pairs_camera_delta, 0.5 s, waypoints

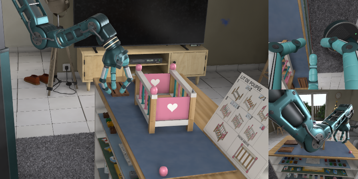R -71 -4 1466, -4 93 36, -94 -15 30, 37, tips 0 -26 152, 23 13 152, -23 13 152. Base. Camera 795, 4 -93 -36

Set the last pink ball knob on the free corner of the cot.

position x=+2 y=+2 z=-1 rotation rx=+0.0 ry=-0.1 rz=+0.1 grip=+1 thumb thumb_x=+0 thumb_y=+0 thumb_z=+0 index index_x=+0 index_y=+0 index_z=+0 middle middle_x=+0 middle_y=+0 middle_z=+0 | base forward=+93 left=-2 turn_left=-3.1
